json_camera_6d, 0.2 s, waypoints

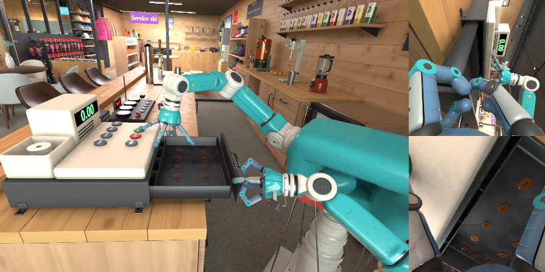R -147 16 808, -23 92 33, 96 27 -9, 126, tips 0 -104 100, 104 0 100, 0 104 100, -104 0 100. L 87 126 605, -96 -2 28, -25 -38 -89, 0, tips 0 -6 119, 19 0 91, 0 -19 91, -19 0 91. Camera 432, 5 -91 -41
{"right": {"position": [-0.147, 0.016, 0.808], "rotation": [0.169, -0.298, 0.939, 0.959, 0.270, -0.086], "gripper": 0.126, "thumb": [0.000, -0.104, 0.100], "index": [0.104, 0.000, 0.100], "middle": [0.000, 0.104, 0.100], "ring": [-0.104, 0.000, 0.100]}, "left": {"position": [0.087, 0.126, 0.605], "rotation": [-0.130, 0.923, -0.361, -0.254, -0.383, -0.888], "gripper": 0.000, "thumb": [0.000, -0.006, 0.119], "index": [0.019, 0.000, 0.091], "middle": [0.000, -0.019, 0.091], "ring": [-0.019, 0.000, 0.091]}}

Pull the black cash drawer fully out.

{"right": {"position": [-0.143, -0.009, 0.798], "rotation": [0.180, -0.297, 0.938, 0.962, 0.253, -0.105], "gripper": 0.126, "thumb": [0.000, -0.104, 0.099], "index": [0.106, 0.000, 0.098], "middle": [0.000, 0.106, 0.099], "ring": [-0.105, 0.000, 0.099]}, "left": {"position": [0.094, 0.116, 0.581], "rotation": [-0.132, 0.923, -0.361, -0.253, -0.383, -0.888], "gripper": 0.002, "thumb": [0.000, -0.002, 0.122], "index": [0.019, 0.000, 0.091], "middle": [0.000, -0.019, 0.091], "ring": [-0.019, 0.000, 0.091]}}
